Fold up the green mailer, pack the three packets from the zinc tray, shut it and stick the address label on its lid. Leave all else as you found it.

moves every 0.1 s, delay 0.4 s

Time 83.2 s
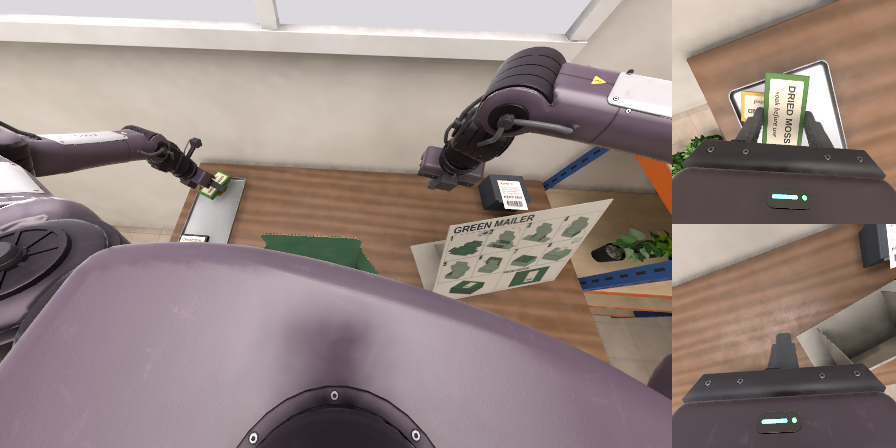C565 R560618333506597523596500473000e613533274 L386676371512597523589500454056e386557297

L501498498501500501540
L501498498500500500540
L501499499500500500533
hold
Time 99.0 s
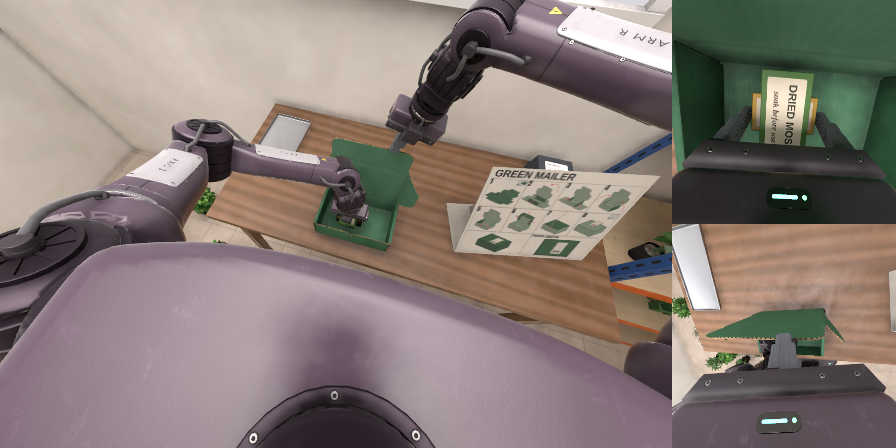C565 R536610353480596517593524473000e599534286 L513681343507597525596500472093e440580324

R497523488505502498500
R498528489506502497500
R498527490507502497500
R498520490508502497500
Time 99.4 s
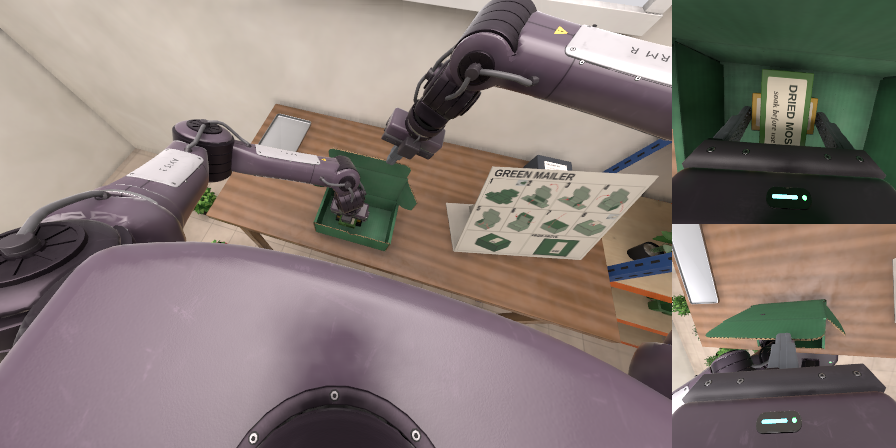C565 R534611345480596519593525473000e603535285 L513681344507596525596500472093e440581325

R498518490508502497500e503522500
R498519492508502497500e503529500
R499520496509503497500e502525500
R501520499509503498500e500516500 Le501500500
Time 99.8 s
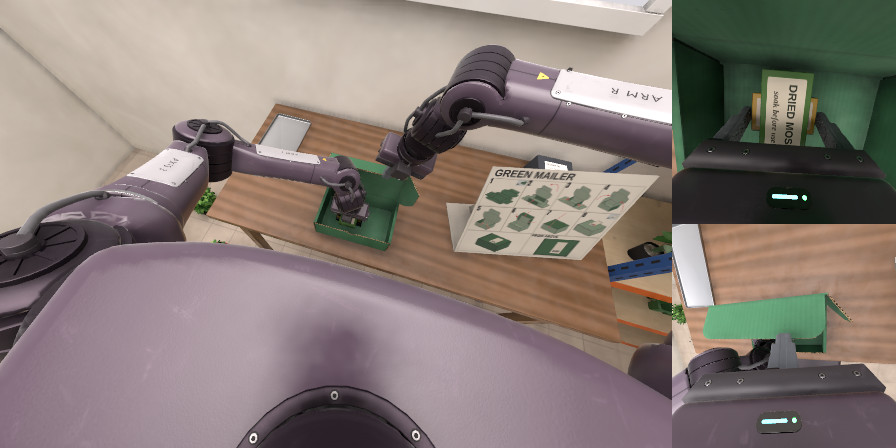C565 R532620340484594529593524473000e605539283 L513681343507597525596500472093e441581324

R501521502509502498500e499515499
R503520501508502497500e500521498
R508512487502501499500e511519489
R514506473495499501500 L499503499500500500513
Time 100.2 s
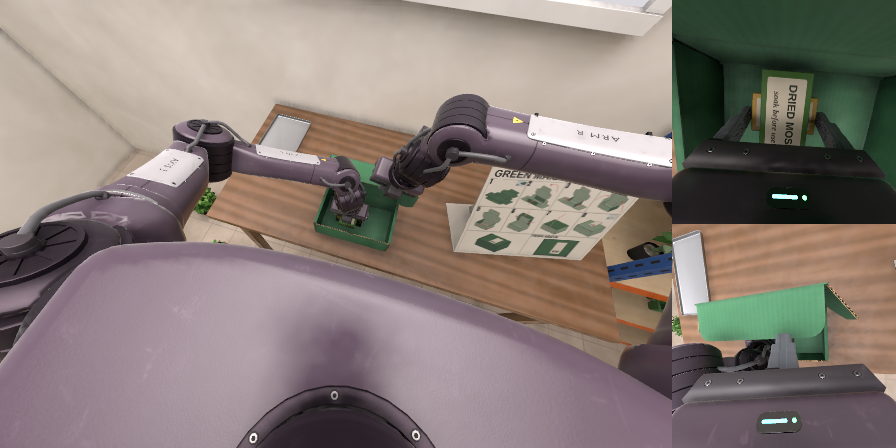C565 R531628337489591541593524473000e606549283 L513682343507597525596500472093e440581324

R512502478
hold
hold
R499500500499500500500
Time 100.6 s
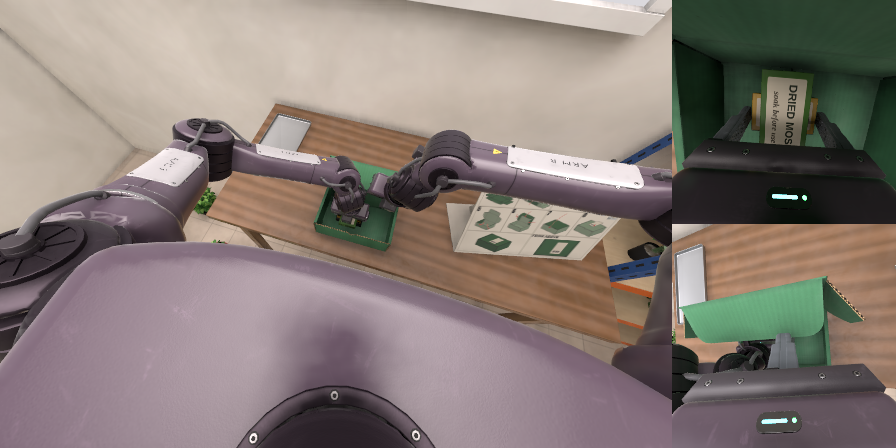C565 R533635336492587549593524473000e608556280 L513681343507597525596500472093e441580324

hold
R502499497501500500540 L499496496
R513501493503500499540 L496477491504500499500
R526503490504501497540 L492458486508500497504
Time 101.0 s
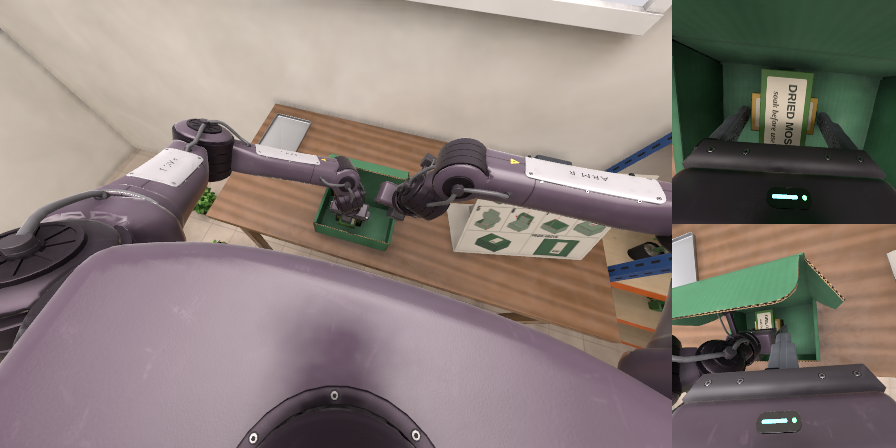C565 R535635330491588546593524473000e611556277 L513682343507597525596500472106e440580324

R533504488505502497540 L489451484510500497500
R534504488506502497540e522498468 L485454487510500497500e478483502
R533503490506501496540 L470467497510500497500e464481497
R532502491507501495540 L455481507511500497500e448481487
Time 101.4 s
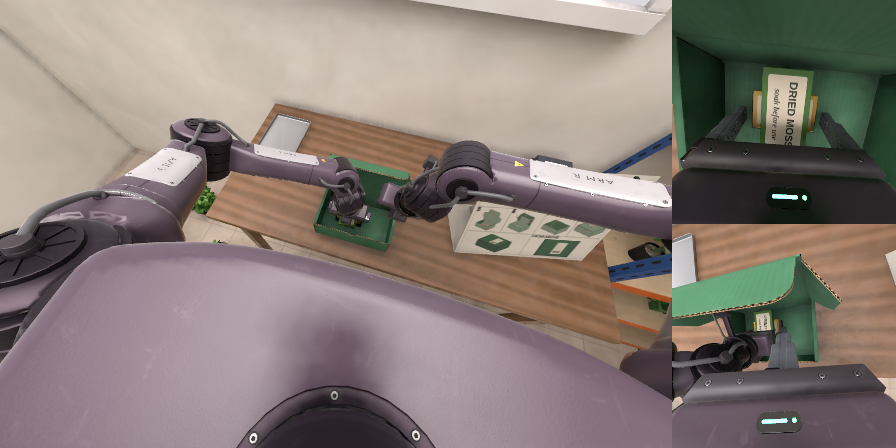C565 R538636329491588547593524473000e613556274 L512678341508596527596500472106e438579323

R529502492509502495540 L447487511511500497500e439478478
R528500494510502495540 L446487512511500496500e437472470
R530499494511502495539 L450484516510499494500
R531500495511502495500 L454481521509499492500
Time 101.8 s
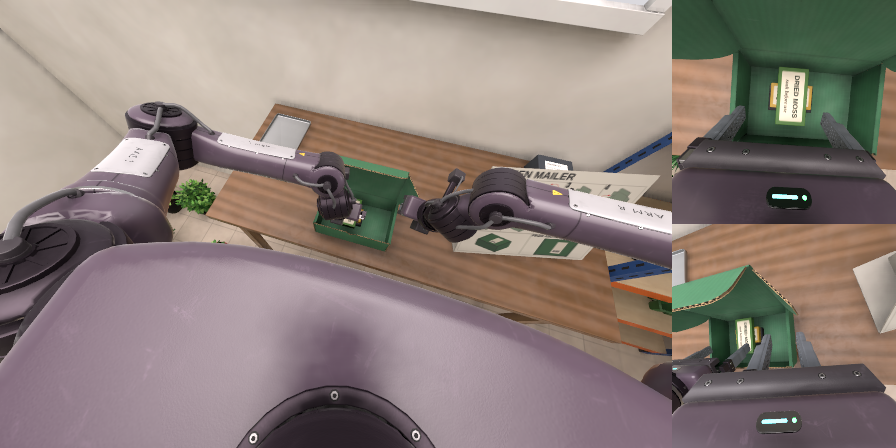C565 R552637325497584554594521473042e622555261 L504660337512590541596500472110e424572324

R528501501509502495500 L457479524510500490500
R523503511508502496500 L459479527510500490500
R516505522506502497500 L470483534509499492500
R512507530504501498500 L484487541508498493500
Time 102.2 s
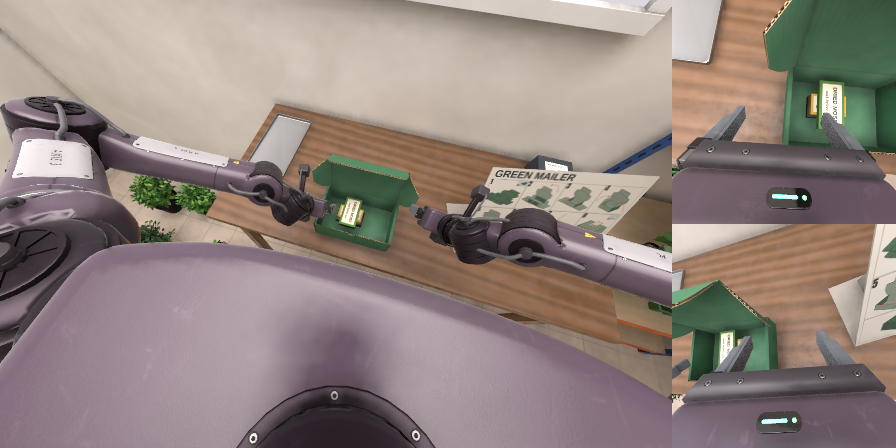C565 R566638323504576565594518473100e630556243 L482654342517582555596498473110e398561310

R511507534504501499500e495505523 L500490547506498494500
R510507530504501500500e495502522 L510493547505498495500
R506503517502501500500e496502514 L509495528
L504496507
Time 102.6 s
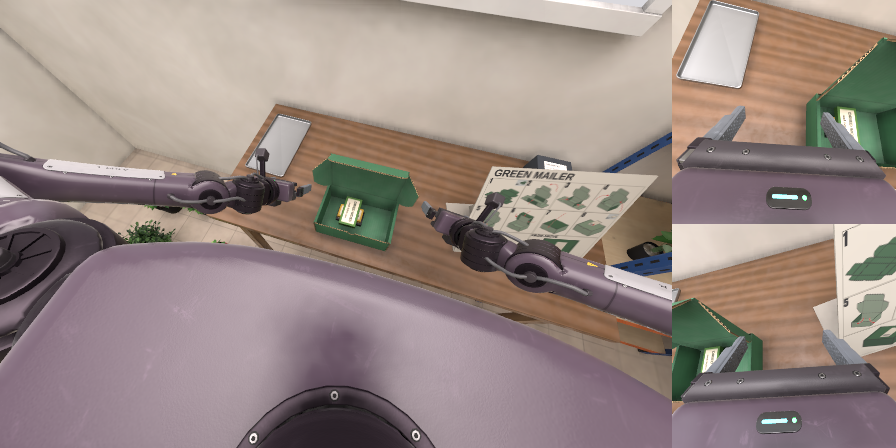C565 R577640328511567573595515471110e631557239 L465645356527571566596489473110e382554292

hold
L499499496
hold
hold
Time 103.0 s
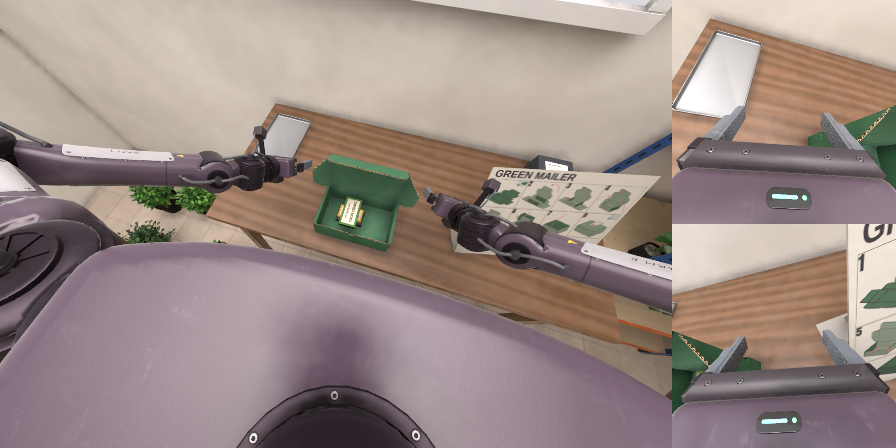C565 R580643339513564576594516471110e628558245 L466643372530564571595484474110e385555296

R501501502 L500501501
R501501501 L500502501
hold
hold
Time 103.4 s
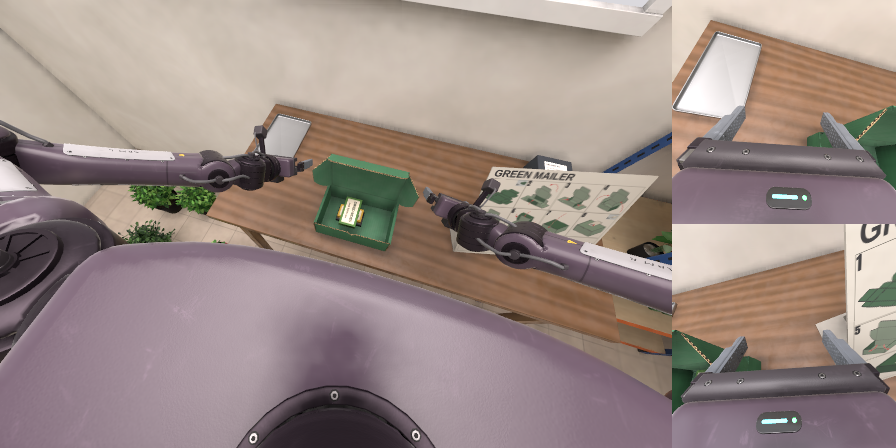C565 R580642339513564576594516471110e629558246 L466642373530564571595485474110e386555297

hold
R500500499
R500501501 L501501500
R499508510 L508507507
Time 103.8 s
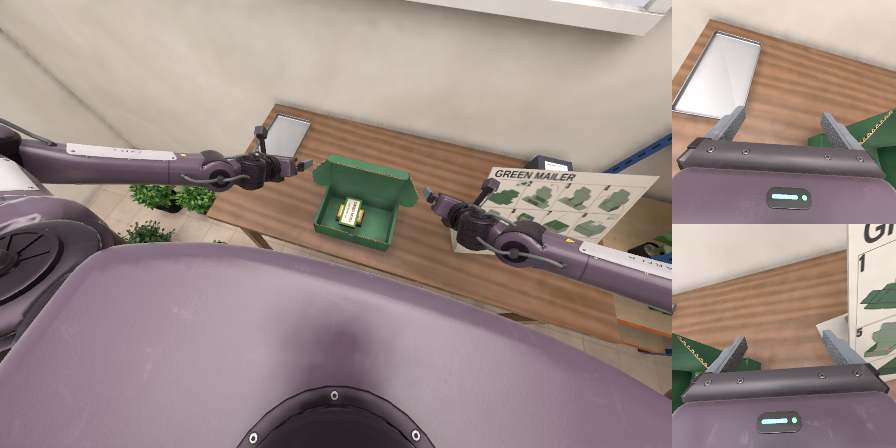C565 R580643340513564576594516471110e628558245 L466643373530564571595485474110e386555297

R496514518 L515513512
R487510516 L521510506
R479503509 L523503496
R477498503e491505519 L522497490
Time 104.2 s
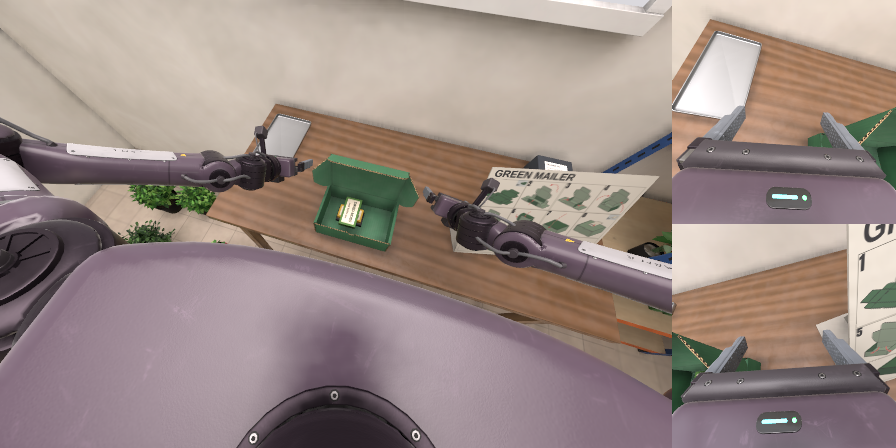C565 R580643340513564576594516471110e628559246 L467643373530564571595485474110e386556298

R477497501e491505518 L520496488
R480497502e491505516 L519497490
R484499502 L516499493
R489500500 L510501493
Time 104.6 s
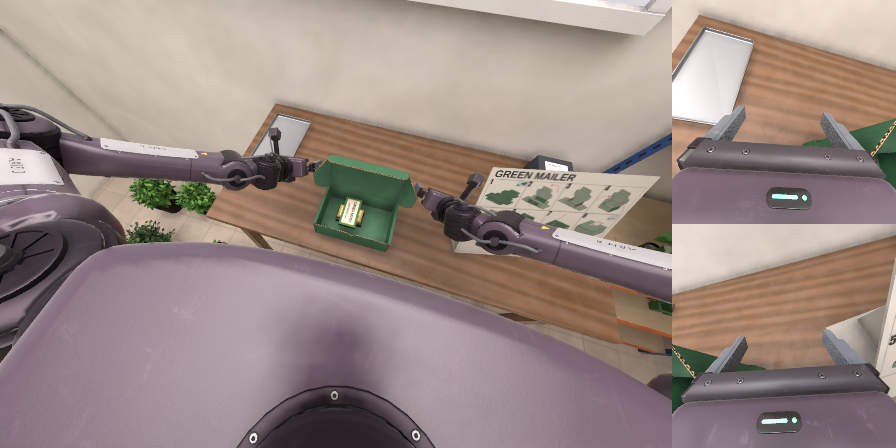C565 R575647346513564576594516471110e625562254 L475647375530564571595485474110e392559304

R491502495 L506502490499501499500
R489504489497498501500 L504504484497502500500
R487505482495497502500 L502506478495503501500
R486508478493497502500 L501508474493504502500
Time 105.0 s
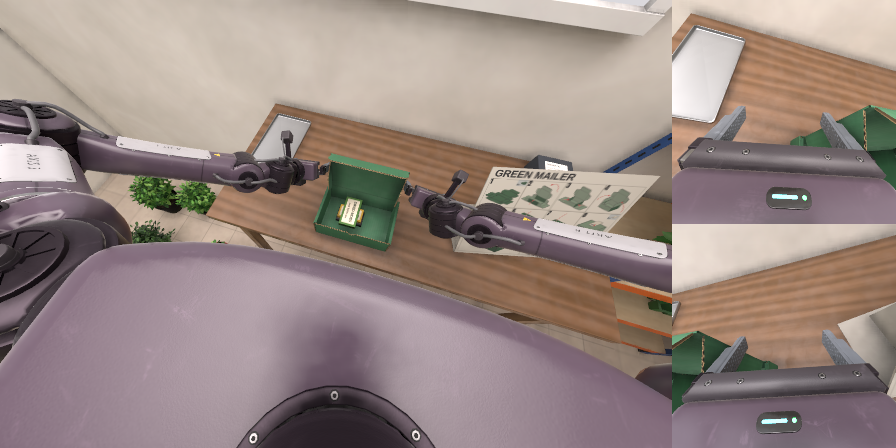C565 R568646348514564576594515470108e622564260 L482646373529564572596485475108e395560308

R485509478493497502500 L501510473492504503500
R485511478493496502500 L501512473492504503500
R486514478492496502500e498504501 L502514473492504503500
R486517479491496502500 L502517473492504503500
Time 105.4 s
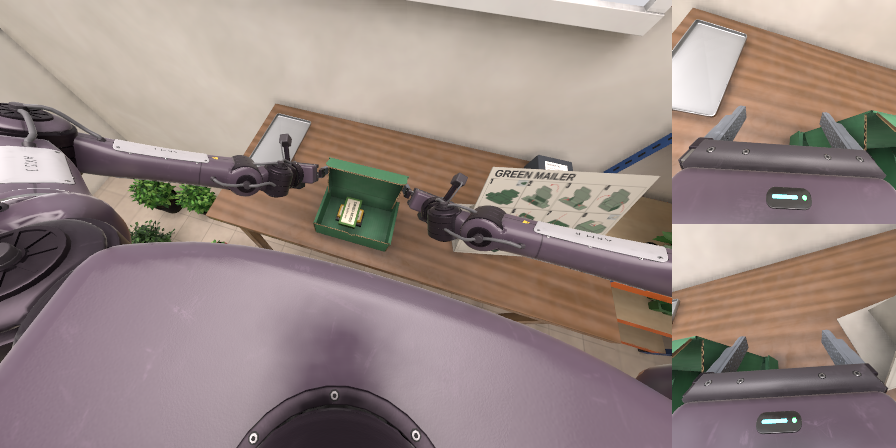C565 R566647344513566574594516469108e622564258 L480647369528565570596484476108e394560306

R485519481491496502500 L503518476492504503500
R487520483492497502500 L503520478492504502500
R488520485493497502500 L503520481493503502500e508503508
R489520488 L504520484
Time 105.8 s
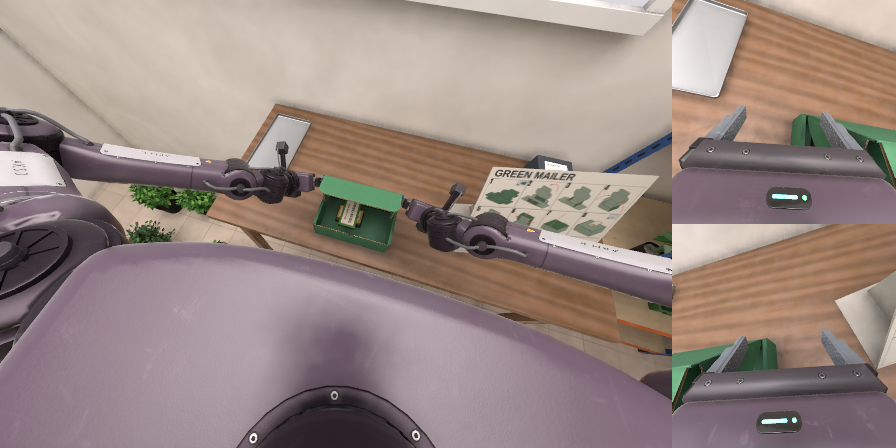C565 R564651336510572569594516469107e624565256 L478651361528572564596484476107e391560304

R490518491 L505517487498502501500
R492511495 L506511490
R493504498499499500500
hold
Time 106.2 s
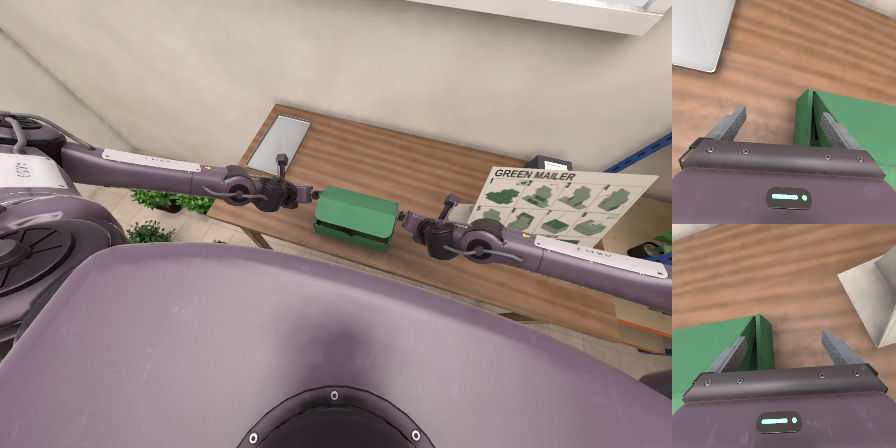C565 R562658329506579562594516470108e624568255 L476659353528579555596484475108e392561305

hold
R501500497 L500500498
R507498495499498500464e504493496 L494500500499502501500
R506485494497493497500e506486495 L494501501495502503500
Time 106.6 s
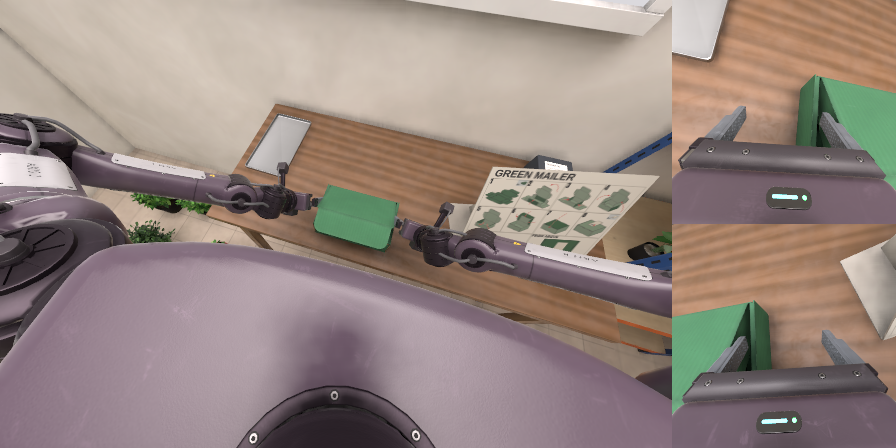C565 R561663326506579561594516470108e623570255 L475663351528579554596484475108e392562305

R501472493495487495500e507482494 L497503501491503503500
R499466493494484494500e507480495 L499503501490503503500
R498465493494484494500 L499504501490503504500
R498464493494484495500 L499506500494502503500
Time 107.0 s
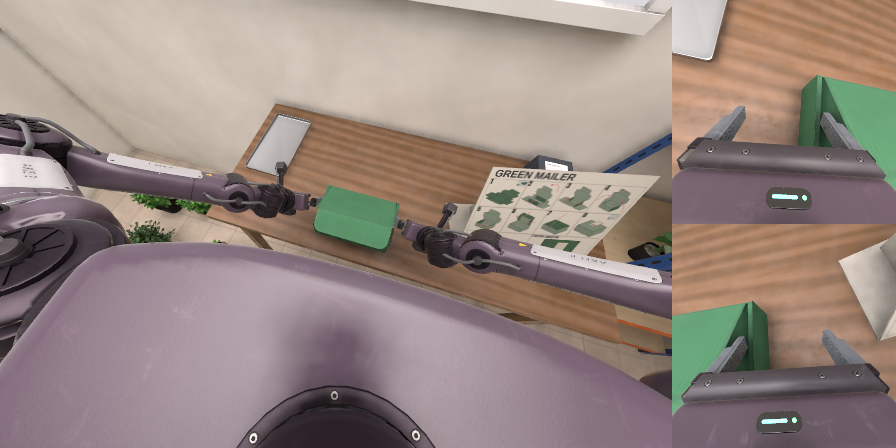C565 R562662324504580560595515473110e624568254 L474664350528581552595484474110e391562303

R498466493494484494500 L499509499498501501500
R494472496495484494500 L500509498
R488478499498483494500 L499507499
R483484503500483494500e495489517 L499507499
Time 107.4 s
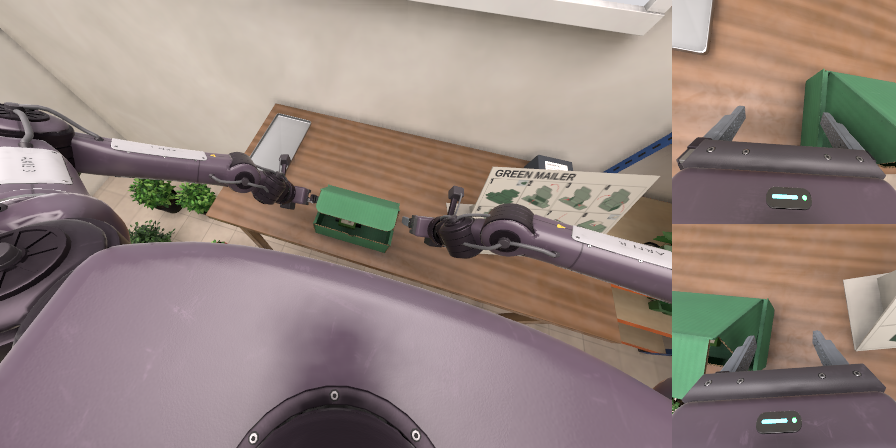C565 R561647322498585553600506495074e627560251 L474665352526588539595484472110e394560307

R482488506501483494500
R481489507501483495500
R481489505501483495500
R481488505501483495500
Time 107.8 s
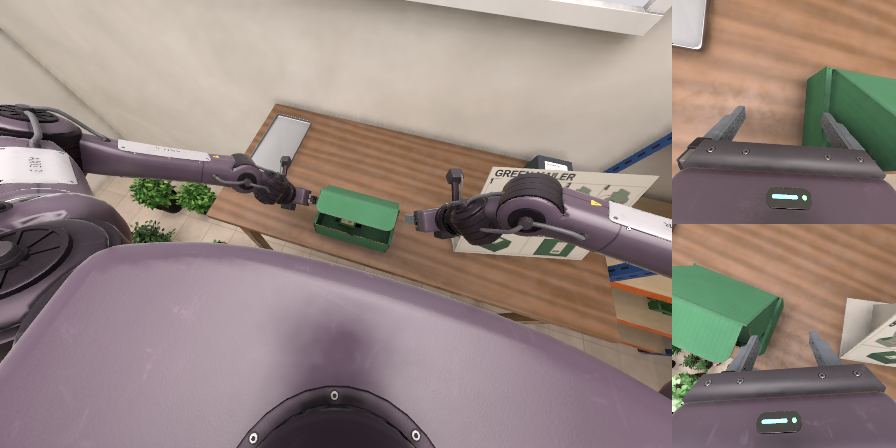C565 R557636321492587548598497520072e627554253 L474668352528588538594483471110e395561308

R480488505501483495500
R481488505502483494500
R480488505502483495500
R479489505501483495500
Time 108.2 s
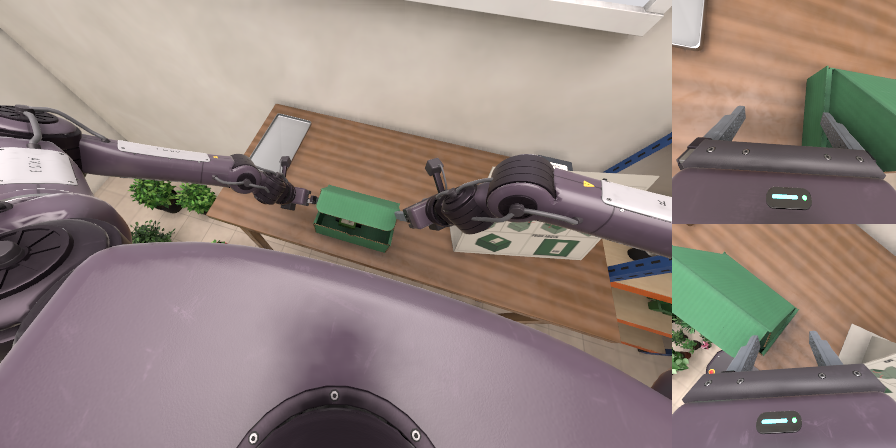C565 R549631324487587547589489545072e624551260 L474668352528588538594482471110e395561308

R477491506501483495500e486490521
R468494507500483496500e479490528
R460497508498483497500
R457499509497483497500
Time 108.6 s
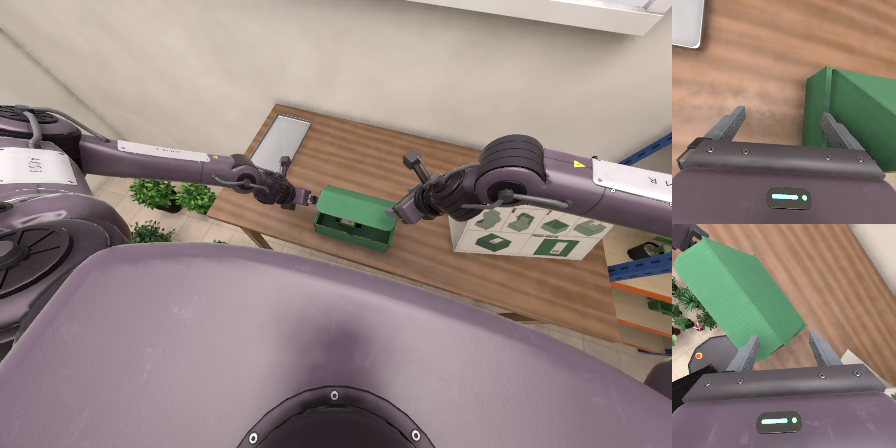C565 R540626327482588545573481566072e620548267 L474668352529588538594482471110e395561308

R457499509497483497500
R457499508498483497500
R461499507498484497500e465495524
R476499504499490498500
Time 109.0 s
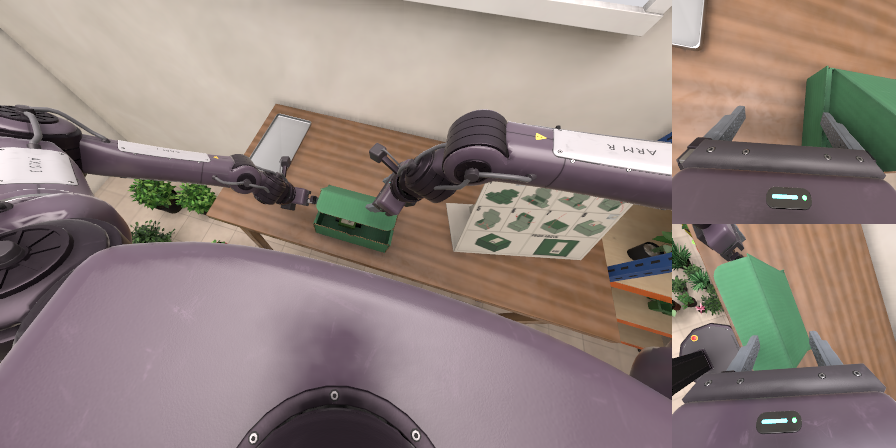C565 R525624330477589538552478583072e611544279 L474668352528588538594482471110e395561308

hold
hold
hold
hold
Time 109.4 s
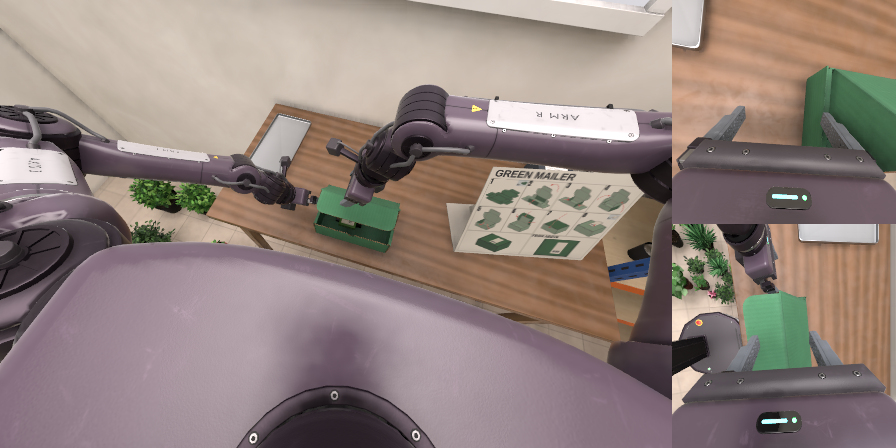C565 R507624333473592529529479593072e596543290 L474668352529588538594482471110e395561307

hold
R500499499
hold
hold
